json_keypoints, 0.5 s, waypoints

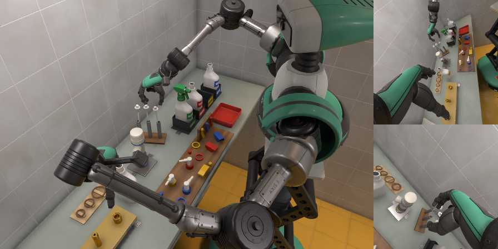R 512 -53 1135, 2 -3 -100, 100 2 2, 42, tips 15 18 125, 24 75 125, 6 76 125, -10 40 66, -22 39 60. L 439 422 1259, 0 1 -100, -35 94 1, 96, tips 15 12 123, 21 -106 124, 4 -106 125, -13 -107 122, -28 -104 102. Base. Camera 156 784 1823, 19 -72 -67, -97 -24 -2
{"right": {"points": [509.1, -49.0, 1254.7, 480.5, -53.6, 1134.2, 542.7, -52.2, 1135.4], "thumb": [15.3, 18.0, 124.7], "index": [24.1, 74.9, 125.1], "middle": [6.3, 75.6, 125.3], "ring": [-9.8, 39.9, 65.8], "little": [-21.5, 39.1, 59.8]}, "left": {"points": [438.3, 421.1, 1378.8, 418.5, 476.3, 1259.2, 458.6, 367.5, 1258.5], "thumb": [15.0, 12.0, 123.1], "index": [21.1, -105.7, 124.2], "middle": [4.0, -106.2, 125.3], "ring": [-12.5, -106.9, 121.5], "little": [-28.1, -104.4, 102.2]}, "base": [0.0, 0.0, 0.000]}

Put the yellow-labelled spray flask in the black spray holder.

{"right": {"points": [539.8, 72.1, 1230.4, 511.7, 69.2, 1109.7, 574.3, 70.5, 1111.3], "thumb": [15.4, 17.3, 123.9], "index": [24.1, 74.8, 125.1], "middle": [6.2, 75.5, 124.6], "ring": [-9.8, 39.9, 65.3], "little": [-21.3, 39.2, 59.9]}, "left": {"points": [438.1, 421.3, 1379.1, 418.3, 476.3, 1259.3, 458.5, 367.5, 1258.8]}, "base": [0.1, 0.1, 0.000]}
